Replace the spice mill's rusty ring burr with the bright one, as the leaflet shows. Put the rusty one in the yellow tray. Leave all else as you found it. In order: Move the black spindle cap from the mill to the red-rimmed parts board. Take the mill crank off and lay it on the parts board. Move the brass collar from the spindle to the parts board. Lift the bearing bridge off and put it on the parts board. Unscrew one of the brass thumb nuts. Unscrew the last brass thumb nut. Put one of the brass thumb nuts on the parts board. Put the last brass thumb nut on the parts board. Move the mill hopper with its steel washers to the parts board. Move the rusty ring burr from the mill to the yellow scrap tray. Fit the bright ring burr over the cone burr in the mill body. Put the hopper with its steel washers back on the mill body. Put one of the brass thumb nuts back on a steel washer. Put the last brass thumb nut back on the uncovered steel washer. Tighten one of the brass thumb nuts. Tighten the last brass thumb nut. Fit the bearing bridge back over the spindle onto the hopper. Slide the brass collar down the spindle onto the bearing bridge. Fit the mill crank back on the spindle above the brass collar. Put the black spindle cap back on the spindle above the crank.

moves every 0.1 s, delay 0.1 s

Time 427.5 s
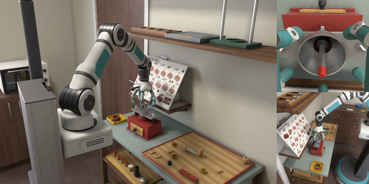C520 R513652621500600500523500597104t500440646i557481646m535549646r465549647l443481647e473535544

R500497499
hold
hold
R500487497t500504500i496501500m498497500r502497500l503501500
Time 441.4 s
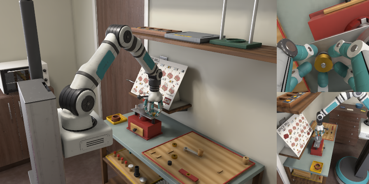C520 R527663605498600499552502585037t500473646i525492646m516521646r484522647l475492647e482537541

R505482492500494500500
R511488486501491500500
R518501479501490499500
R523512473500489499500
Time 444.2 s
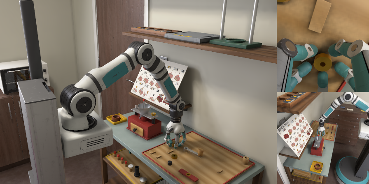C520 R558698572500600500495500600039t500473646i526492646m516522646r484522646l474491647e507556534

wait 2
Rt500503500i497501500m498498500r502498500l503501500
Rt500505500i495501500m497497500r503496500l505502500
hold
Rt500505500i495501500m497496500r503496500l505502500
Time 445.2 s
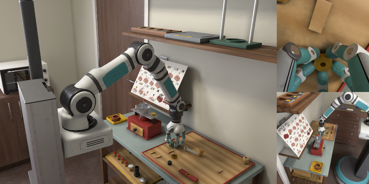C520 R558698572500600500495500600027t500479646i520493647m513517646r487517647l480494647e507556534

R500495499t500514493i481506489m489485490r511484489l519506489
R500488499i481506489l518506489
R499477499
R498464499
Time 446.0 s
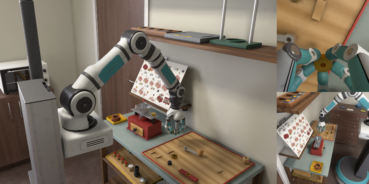C520 R557675574500600500494500600023t500481645i519494646m512516645r488516645l482494645e500542529

R486452514
R483455519
R479460523
R475465527
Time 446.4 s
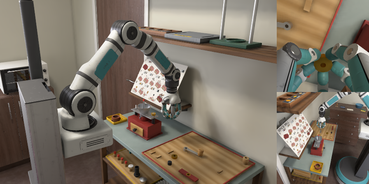C520 R549653583500600500494500600023t500481645i519494646m512516645r488516645l482494645e487530527

R471471530
R469476533
R468482535500499500500
R467487536
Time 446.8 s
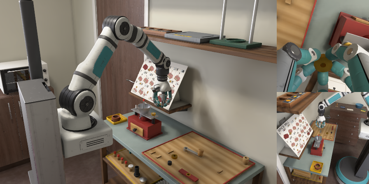C520 R535642598501600500493500600023t500481645i519494646m512516645r488516645l482494645e479527530

R466492537
R466495537
R466497538i481504489r511485490
R465498538
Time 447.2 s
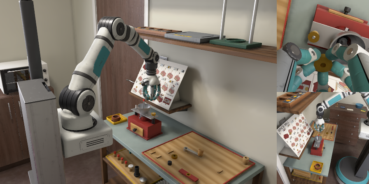C520 R520640615501600499493501600023t500481645i519494646m512516645r489516645l482494645e473530537

R465500537
R466501537
R469509534
R473522528501499500500
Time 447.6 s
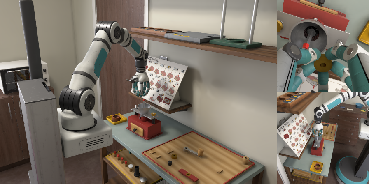C520 R507641630501600499493501600023t500481646i519494646m512516645r489516645l482494645e470534544

R481529519
R491527508
R498517501
R499506498
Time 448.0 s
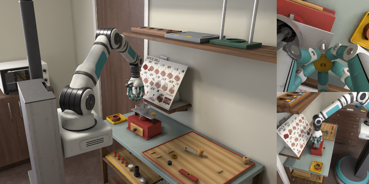C520 R500653637501600499492501600023t500481646i519494646m512516645r489516645l482494645e468542552

hold
hold
R500499499
R501503499500500501500
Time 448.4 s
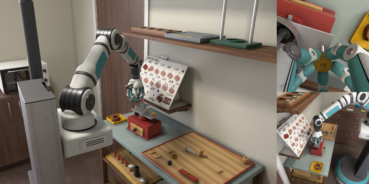C520 R500654637501600500492500600023t500481646i519494646m512516645r489516645l482494645e468542553

R501509499499500501500
R500512498
R499510498499500500500
R499507498t500513493i480504488m490487491r510485490
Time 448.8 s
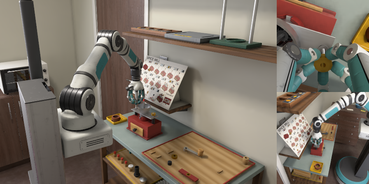C520 R500658637500600499492501600023t500481646i519494646m512516645r489516645l482494645e469545554

R500506498
R500504499
hold
R499499499
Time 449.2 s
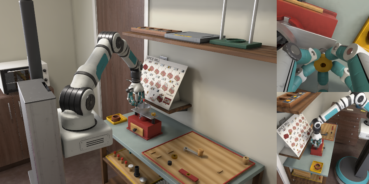C520 R500661637500600498492502600023t500481645i519494646m512516645r489516645l482494645e469547556

hold
hold
R500503498
R500507498
R499508499
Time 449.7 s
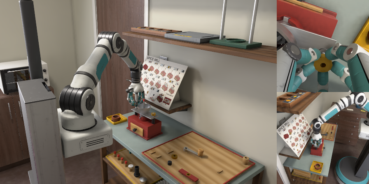C520 R500662637500600498492502600023t500481645i519494645m512516645r489516645l482494645e469548556

R499505499
R499502498501500500500
hold
hold
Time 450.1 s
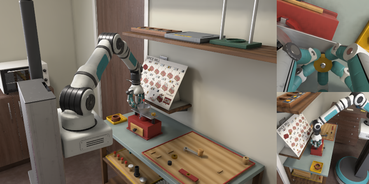C520 R500664637500600499492501600023t500481646i519494645m512516645r489516645l482494645e470548556

Rt500510495i485503492m492491494r508489493l514504493
Rt500503498i495501498m497497498r503496498l505502498
R499499499t500499500i501500500m501500500r500501500l499500500
Rm501500500
R499499498m501501500r500501500
R499497498t500499500i501500500r499501500l500500499
R500491499t500497500i503499500m502503500r498502500l498499500
R500484499t500496500i504498500m502503500r497503500l496499500
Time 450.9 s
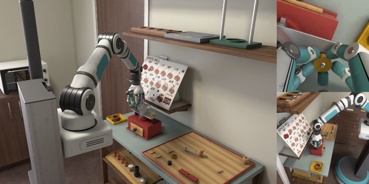C520 R500664637500600499492501600027t500479646i520493646m513517645r487518646l480493646e469548556

R499482498i503499500r498502500l496499500
R499484498t500497500i503499500r499502500l496499500
R500490498m501502501r499502501
Ri502500501m501502501
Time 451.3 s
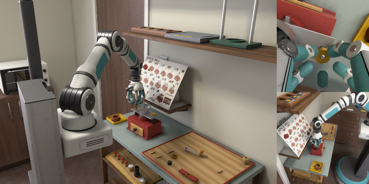C520 R500657637500600499492501600034t500475646i524492646m515520645r485520646l476492646e469545554

Rt500499501m501502501
Rl499500501
R499497499500501500500t500497500i502499500m502503500r498502500l497499500
R498492498500506500500t500494500i505498500m503505500r496505500l494498500
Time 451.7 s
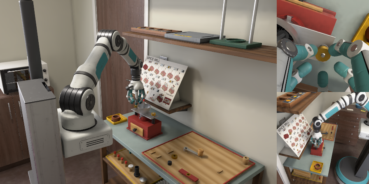C520 R500657637500600499493501600039t500472647i526492647m516522646r484522647l474492646e469544554

R496487498500512500500t500491500i509497500m505508500r494508500l492497500
R493487497500516500500t500489500i511496500m506509500r493509500l490496500
R490490496500517499500t500489500i512496500m507510500r493510500l489496500
R487493495501517499500t500489500i512496500m507510500r493510500l488496500
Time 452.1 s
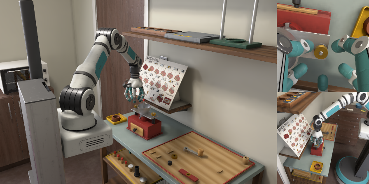C520 R498652637499600499512501599058t500462647i535489647m521529646r478529647l466489646e468542553

R485496494501517500500t500489500i511496500m507510500r493510500l488496500
R483498494500517500500t500489500i511496500m507510500r493510500l488496500
R482499494500517500500t500489500i511496500m507510500r493510500l488496500
R483500494500517500500t500488500i512496500m508510500r493510500l488497500
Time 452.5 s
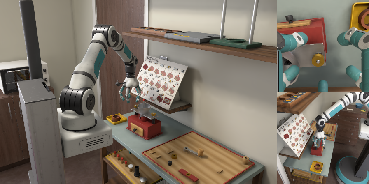C520 R490651635500600499540501592089t500447647i549484647m530542646r469542647l450484646e463538550

R486500495501516500500t500488500i512497500m508510500r493510500l488497500
R489505496501515500500t500488500i512497500m507510500r493510500l489497500
R492508496500514500500t500489500i512497500m507510500r493510500l489496500
R496506497500508500500t500489500i511496500m507510500r493510500l489496500
